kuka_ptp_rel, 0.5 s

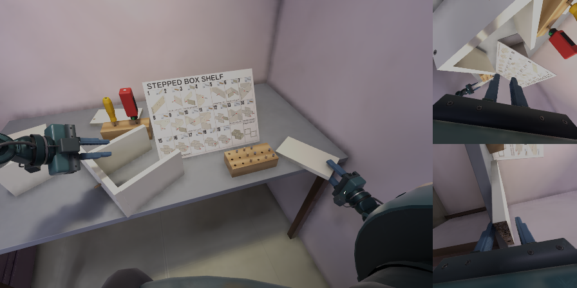R joints 5 62 -59 49 70 61 106, 416 -604 8, 100 -5 0, 0 0 100, 44. L joints 67 44 -74 85 -71 39 89, 592 101 201, 37 -76 -54, 78 -7 63, 23. Torso joints 403. Base. Head -22 42. Camera 107 -31 578, 69 -28 -67, -37 -93 0

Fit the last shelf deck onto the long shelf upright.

R: PTP_REL {A1 0.32, A2 -0.17, A3 -0.03, A4 -0.33, A5 -0.25, A6 -0.20, A7 0.21}
R: GRIP(3.6)
